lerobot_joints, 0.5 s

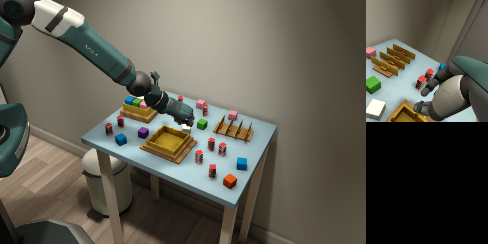R joints 3 30 108 0 39, 674 4 114, 22 37 -90, 84 -54 -2, 5, tips 15 32 125, 16 61 125, 6 43 75. Torso joints 555. Base. Camera 460 -831 743, 20 78 -59, 97 -23 2
{"j1.pos": 2.7, "j2.pos": 29.6, "j3.pos": 108.0, "j4.pos": -0.5, "j5.pos": 38.9, "grip.pos": 5, "thumb_x.pos": 14.7, "thumb_y.pos": 32.4, "thumb_z.pos": 124.7, "index_x.pos": 16.0, "index_y.pos": 61.4, "index_z.pos": 125.3, "middle_x.pos": 6.2, "middle_y.pos": 43.4, "middle_z.pos": 74.7, "t1.pos": 555.1, "forward.pos": 0.0, "left.pos": 0.0, "turn_left.pos": 0.0}

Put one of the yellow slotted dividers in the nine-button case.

{"j1.pos": 0.1, "j2.pos": 44.9, "j3.pos": 82.7, "j4.pos": 7.4, "j5.pos": 46.1, "grip.pos": 5, "thumb_x.pos": 14.8, "thumb_y.pos": 32.2, "thumb_z.pos": 124.7, "index_x.pos": 16.7, "index_y.pos": 61.5, "index_z.pos": 125.3, "middle_x.pos": 6.2, "middle_y.pos": 43.3, "middle_z.pos": 74.7, "t1.pos": 555.1, "forward.pos": 0.0, "left.pos": 0.0, "turn_left.pos": 0.0}
